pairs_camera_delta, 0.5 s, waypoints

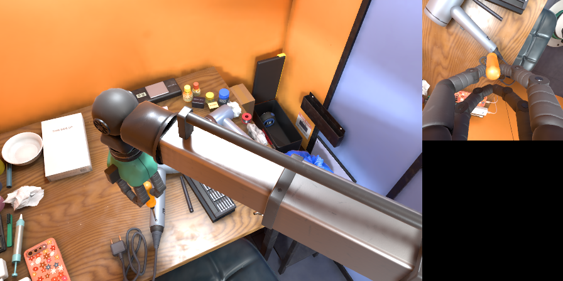R -146 107 760, 0 62 79, 76 51 -40, 15, tips 18 -15 145, 18 17 146, -18 5 145, -18 -5 145. Camera 1236, 1 -60 -80

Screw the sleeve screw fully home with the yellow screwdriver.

position x=+0 y=+2 z=+3 rotation rx=-0.1 ry=+1.9 rz=+2.4 grip=-15 thumb thumb_x=+0 thumb_y=+25 thumb_z=-12 index index_x=-1 index_y=-37 index_z=-21 middle middle_x=+0 middle_y=-32 middle_z=-23 ring ring_x=+0 ring_y=+33 ring_z=-23
